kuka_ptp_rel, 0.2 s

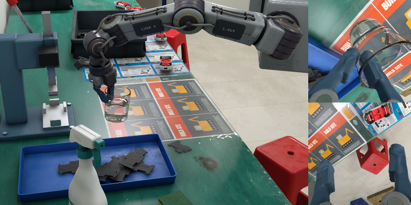R joints 155 0 4 75 8 -80 -4, 447 -211 361, 0 0 -100, 0 -100 0, 72. L joints 110 11 15 47 29 -69 -69, 519 267 125, -11 -15 -98, -61 -77 19, 3. Torso joints 411. Base. Camera 198 1383 713, 14 -88 -46, -98 -17 3

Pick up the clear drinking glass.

R: PTP_REL {A1 0.01, A2 0.00, A3 -0.08, A4 -0.01, A5 -0.02, A6 -0.02, A7 -0.06}
L: PTP_REL {A1 2.54, A2 2.29, A3 -5.49, A4 1.40, A5 -2.95, A6 2.48, A7 -5.80}
L: GRIP(0.0)
